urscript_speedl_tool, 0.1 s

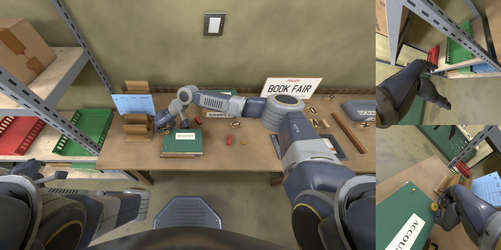R -107 575 349, 0 100 0, -99 0 -16, 0, tips 14 34 107, 20 54 108, 7 44 70, -9 39 63, -22 40 57. L -542 543 122, -34 94 -7, 51 13 -85, 96, tips 15 12 123, 21 -106 124, 4 -106 125, -13 -107 122, -28 -104 102. Base. Head 0 56. Camera 627, 0 83 56, 100 0 0

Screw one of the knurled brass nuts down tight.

speedl(in_tool([0.000, 0.000, 0.000, 0.00, 0.00, 0.00]), a=5) # right
rq_move(232) # right
set_thumb([0.003, -0.020, -0.001]) # right
set_index([0.004, 0.025, -0.002]) # right
set_middle([0.000, 0.000, 0.000]) # right
set_ring([0.000, 0.000, 0.000]) # right
set_little([0.000, 0.000, 0.000]) # right
speedl(in_tool([0.000, 0.000, 0.000, 0.00, 0.00, 0.00]), a=5) # left
rq_move(0) # left
set_thumb([0.000, 0.000, 0.000]) # left
set_index([0.000, 0.000, 0.000]) # left
set_middle([0.000, 0.000, 0.000]) # left
set_ring([0.000, 0.000, 0.000]) # left
set_little([0.000, 0.000, 0.000]) # left
set_base([0.000, 0.000, 0.00])
set_head([0.00, 0.00])
